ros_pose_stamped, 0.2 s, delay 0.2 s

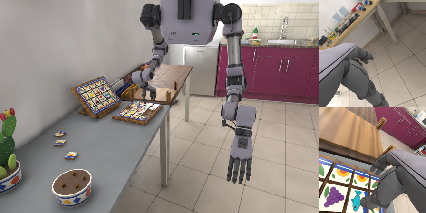R -36 -290 71, 1 0 -100, -96 30 -1, 66, tips 15 6 124, 24 87 125, 5 87 125, -11 40 66, -27 38 60. L 518 347 84, 0 0 -100, -100 0 0, 96, tips 15 12 123, 26 -105 124, 5 -106 125, -16 -106 122, -40 -102 103. Base. Camera 1265 356 676, -84 -36 -41, -39 92 -2
right_pose: {position: {x: -0.0357, y: -0.2900, z: 0.0707}, orientation: {x: -0.593, y: 0.805, z: -0.003, w: 0.004}}
right_gripper: {position: 0.0657}
right_thumb: {thumb_x: 0.0148, thumb_y: 0.0065, thumb_z: 0.1245}
right_index: {index_x: 0.0242, index_y: 0.0872, index_z: 0.1253}
right_middle: {middle_x: 0.0050, middle_y: 0.0873, middle_z: 0.1251}
right_ring: {ring_x: -0.0113, ring_y: 0.0404, ring_z: 0.0660}
right_little: {little_x: -0.0271, little_y: 0.0378, little_z: 0.0596}
left_pose: {position: {x: 0.5181, y: 0.3471, z: 0.0837}, orientation: {x: -0.708, y: 0.707, z: 0.000, w: 0.001}}
left_gripper: {position: 0.0960}
left_thumb: {thumb_x: 0.0150, thumb_y: 0.0120, thumb_z: 0.1231}
left_index: {index_x: 0.0259, index_y: -0.1054, index_z: 0.1244}
left_middle: {middle_x: 0.0050, middle_y: -0.1062, middle_z: 0.1253}
left_ring: {ring_x: -0.0161, ring_y: -0.1063, ring_z: 0.1217}
left_little: {little_x: -0.0397, little_y: -0.1020, little_z: 0.1032}
base: {forward: 0.0000, left: 0.0000, turn_left: 0.000}

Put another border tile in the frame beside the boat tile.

right_pose: {position: {x: -0.0358, y: -0.2908, z: 0.0709}, orientation: {x: -0.593, y: 0.805, z: -0.003, w: 0.003}}
right_gripper: {position: 0.0659}
right_thumb: {thumb_x: 0.0149, thumb_y: 0.0062, thumb_z: 0.1245}
right_index: {index_x: 0.0239, index_y: 0.0868, index_z: 0.1252}
right_middle: {middle_x: 0.0050, middle_y: 0.0871, middle_z: 0.1258}
right_ring: {ring_x: -0.0115, ring_y: 0.0404, ring_z: 0.0661}
right_little: {little_x: -0.0273, little_y: 0.0377, little_z: 0.0597}
left_pose: {position: {x: 0.5177, y: 0.3464, z: 0.0835}, orientation: {x: -0.708, y: 0.707, z: -0.001, w: 0.000}}
base: {forward: 0.0591, left: -0.0446, turn_left: -0.185}
